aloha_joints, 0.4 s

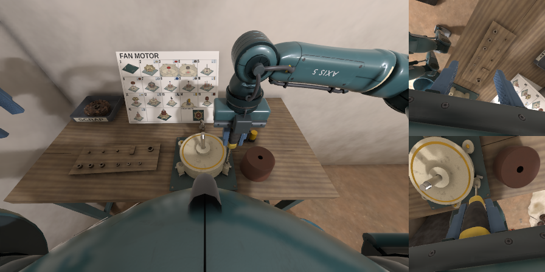R joints 94 31 -83 120 -83 96 -90, 346 -75 190, 0 0 -100, 0 -100 0, 29. L joints 137 86 -105 119 -71 115 -33, 311 390 298, 1 0 -100, 94 34 1, 62. Torso joints 389. Base. Head 0 50. Camera 106 0 493, 64 0 -77, 0 -100 0
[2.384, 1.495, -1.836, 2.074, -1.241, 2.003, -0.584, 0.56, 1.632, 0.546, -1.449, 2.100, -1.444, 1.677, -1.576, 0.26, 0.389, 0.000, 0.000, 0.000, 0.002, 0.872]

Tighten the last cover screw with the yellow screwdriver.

[2.384, 1.493, -1.836, 2.073, -1.240, 2.003, -0.584, 0.56, 1.668, 0.538, -1.493, 2.090, -1.433, 1.650, -0.667, 0.00, 0.389, 0.000, 0.000, 0.000, 0.002, 0.872]
